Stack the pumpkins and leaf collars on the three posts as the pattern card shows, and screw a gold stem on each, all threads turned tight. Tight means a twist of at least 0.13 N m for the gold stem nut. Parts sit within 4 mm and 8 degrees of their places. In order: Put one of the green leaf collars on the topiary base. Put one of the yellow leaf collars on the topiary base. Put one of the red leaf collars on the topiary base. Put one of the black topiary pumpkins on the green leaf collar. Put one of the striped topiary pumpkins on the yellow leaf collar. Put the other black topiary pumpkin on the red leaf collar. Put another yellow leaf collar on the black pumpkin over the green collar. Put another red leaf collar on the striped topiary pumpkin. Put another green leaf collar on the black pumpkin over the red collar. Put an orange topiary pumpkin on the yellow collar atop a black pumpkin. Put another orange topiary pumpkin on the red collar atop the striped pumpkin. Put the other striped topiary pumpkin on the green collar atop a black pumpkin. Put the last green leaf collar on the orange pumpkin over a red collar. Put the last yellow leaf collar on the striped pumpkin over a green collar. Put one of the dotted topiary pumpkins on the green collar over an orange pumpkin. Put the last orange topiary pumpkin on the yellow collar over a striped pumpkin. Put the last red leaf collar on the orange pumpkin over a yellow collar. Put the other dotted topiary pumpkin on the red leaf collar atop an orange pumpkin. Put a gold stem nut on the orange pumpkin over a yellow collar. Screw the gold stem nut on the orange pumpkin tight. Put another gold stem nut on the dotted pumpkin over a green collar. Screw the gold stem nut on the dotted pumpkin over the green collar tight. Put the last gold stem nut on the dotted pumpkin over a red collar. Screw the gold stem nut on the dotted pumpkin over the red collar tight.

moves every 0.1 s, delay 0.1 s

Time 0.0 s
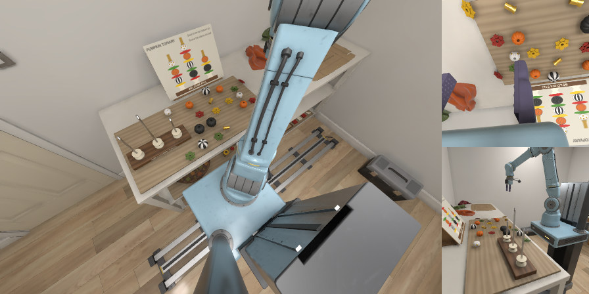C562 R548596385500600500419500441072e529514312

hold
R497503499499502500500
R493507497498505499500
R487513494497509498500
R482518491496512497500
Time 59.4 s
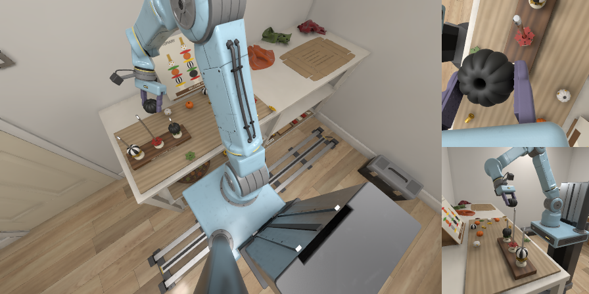C562 R427604349476584452410500544056e495523328

R492491497
R497498499
hold
hold
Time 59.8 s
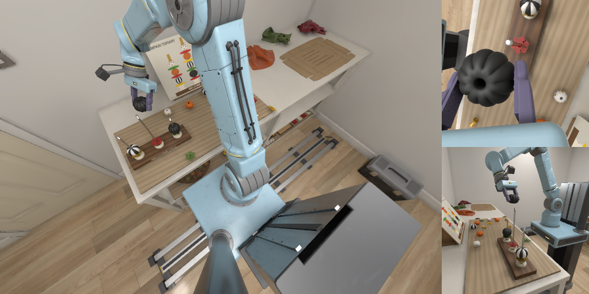C562 R423599347474584453412500548056e494522326

R493501496
R486501492
R482501490
R483500491
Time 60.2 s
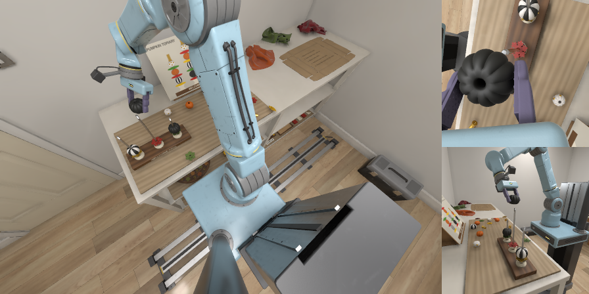C562 R419600345474584453412500548056e493522326

R488501494e496503504
R493504496
R498505499
R499506499
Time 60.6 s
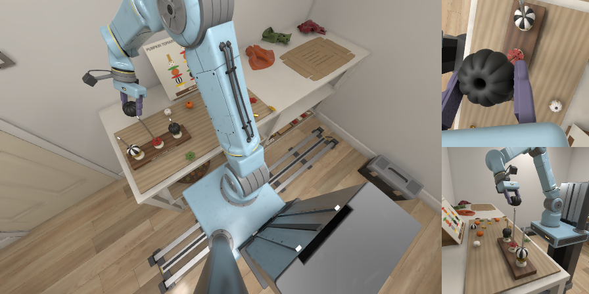C562 R414601342474584453412500548056e490524327

R500508500
R500510500
R500512500
R500516500
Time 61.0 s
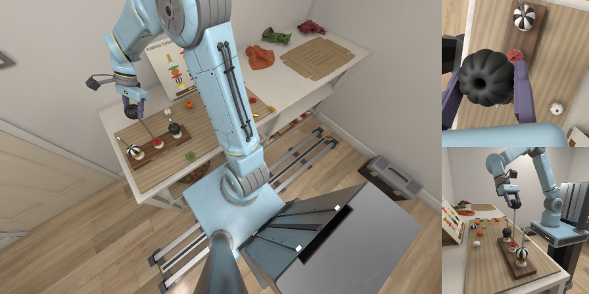C562 R414605342474584453412500548056e489525329

R500524500
R500532500
R500537500
R501537500
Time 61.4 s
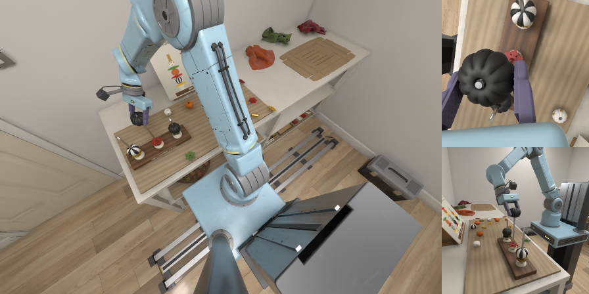C562 R414616342474584452412500548056e487527332

R500537500
R500536500
R500536500
R501537500
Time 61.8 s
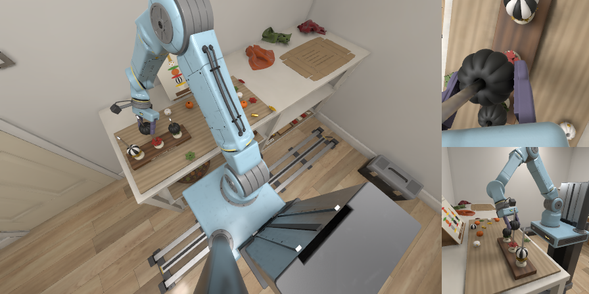C562 R414632342474584452412500548056e482534338

R500537500
R500534500
R500527500
R500518500
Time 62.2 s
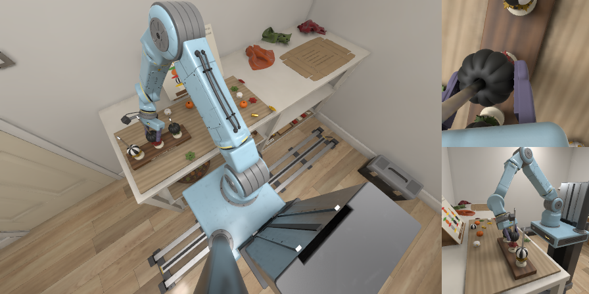C562 R414649342474584452412500548056e476543346

R500510500
R501505500
R501502500
R500501500500500500513
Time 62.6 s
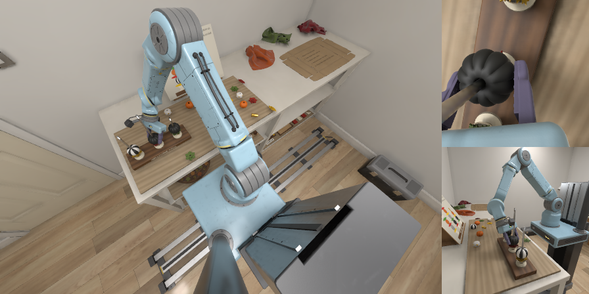C562 R414652342474584452412500548056e475545348

hold
hold
hold
hold
R498500501
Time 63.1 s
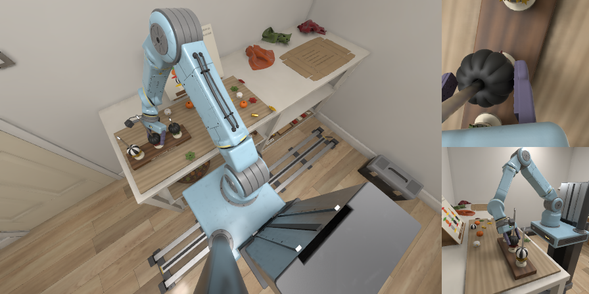C562 R414652342474584452412500548069e475545348

R496500502
hold
hold
hold
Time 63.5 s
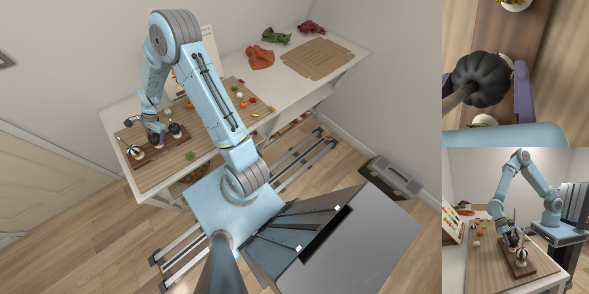C562 R413652343474584452412500548069e474546348

R502492505
R504483509
R506472512500503500500
R508465514500505499500
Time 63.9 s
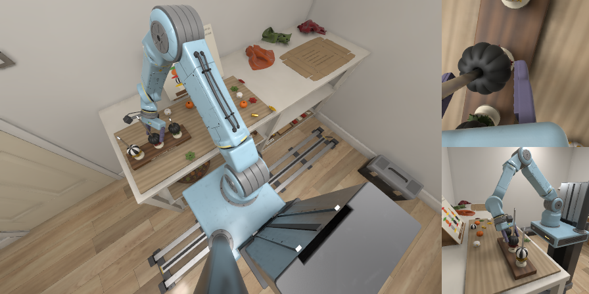C562 R414647345474584453413500549069e476544347

R520468518501507499500
R533478523501508499500
R540490526500506500500e530489504
R541499528499505500500
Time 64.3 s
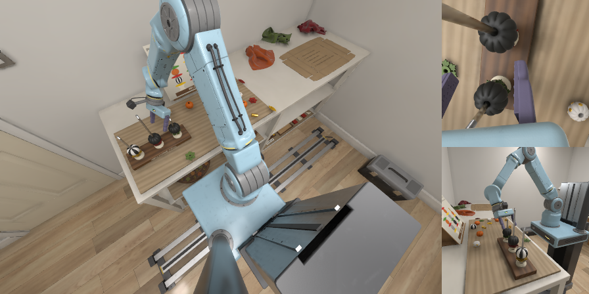C562 R425635354470585457418501558069e485535342

R541504530499504500500
R541506530500503500500
R541507532500503500500
R539508532500503500500
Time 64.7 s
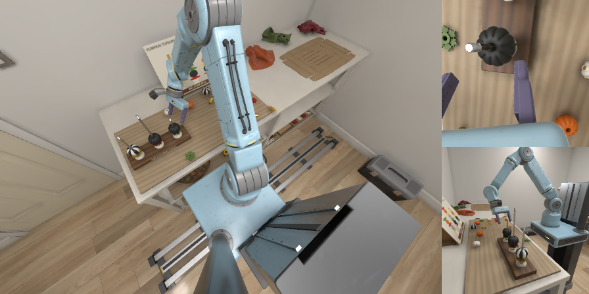C562 R444637369467584458422501563069e499535349

R539508533500503500500
R539508533500502500500
R538509534500502500500
R537510534500503500500
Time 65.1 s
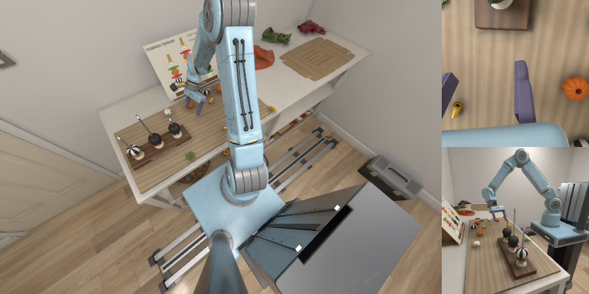C562 R461641383465584459424501565069e507539356

R537510534500503500500e522515518
R537509534500502500500
R538509534500503500500
R537510534500503500500
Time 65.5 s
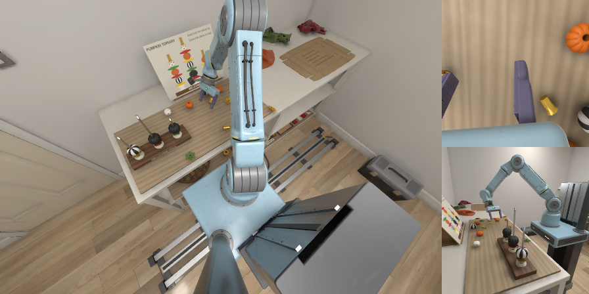C562 R475644396464584460427501568069e514544361

R537510535
R537510535500502501500
R536510534500503501500
R536510534500503500500
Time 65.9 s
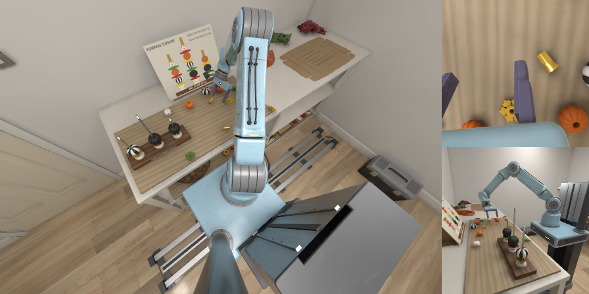C562 R491648412461584461429500571069e522553369

R533511532501502500500
R529513527501502500500
R519514518500502500500
R510515510
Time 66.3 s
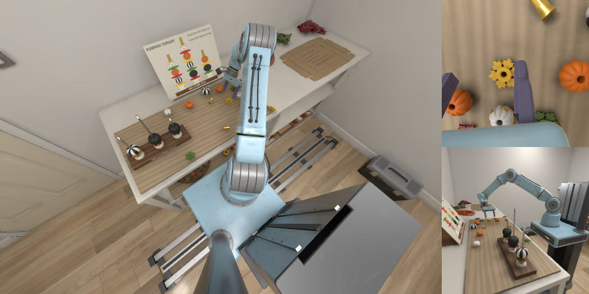C562 R505653425460584463432500573069e529564376

R504510504
hold
hold
hold
hold
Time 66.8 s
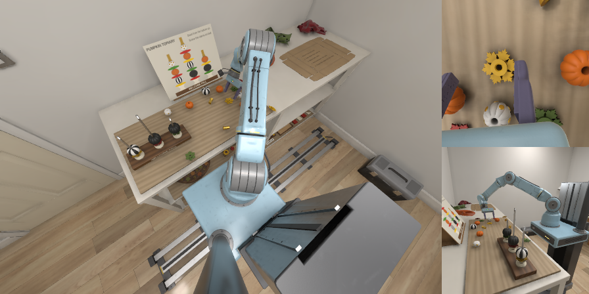C562 R506657426460584463432500573069e530568378

R499510501
R499520501500501500500
R499525501
R500522500
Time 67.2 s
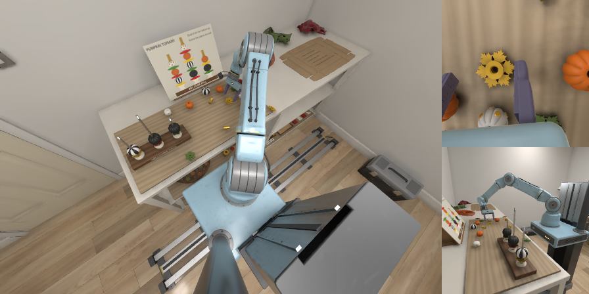C562 R506663427460584463432500574069e530573380

R501517499
R502511497
R503505496
R503503496
